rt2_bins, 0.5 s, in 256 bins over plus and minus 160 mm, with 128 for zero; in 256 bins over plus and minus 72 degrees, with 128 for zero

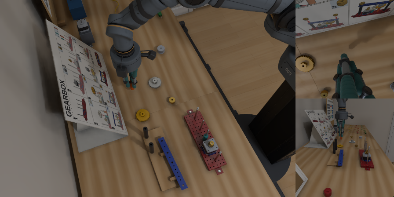R 596 -277 63, 0 0 -100, 50 -86 0, 14. Base. Camera 666 251 868, -12 -48 -87, -95 32 -5

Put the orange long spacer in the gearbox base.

0 82 191 158 128 128 128 255 128 128 128
